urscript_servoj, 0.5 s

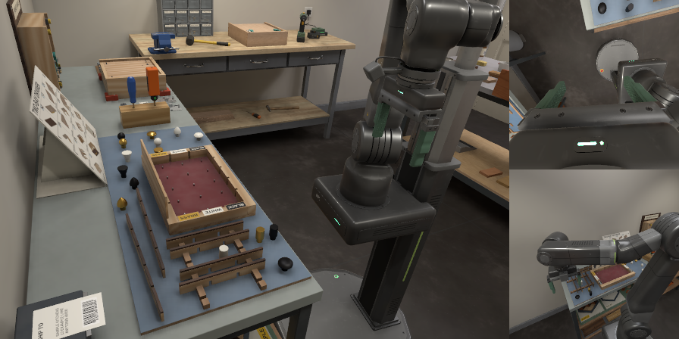R joints -68 2 89 0 89 68, 238 276 349, 0 0 -100, 0 -100 0, 110. Torso joints 476. Base. Camera 712 787 660, -29 -80 -52, -95 31 6
servoj([-1.1928, 0.0294, 1.5558, -0.0008, 1.5569, 1.1927])
rq_move(0)
set_torso([0.476])
set_base([0.000, 0.000, 0.0000])

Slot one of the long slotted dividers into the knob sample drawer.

set_base([0.034, -0.129, 0.0835])
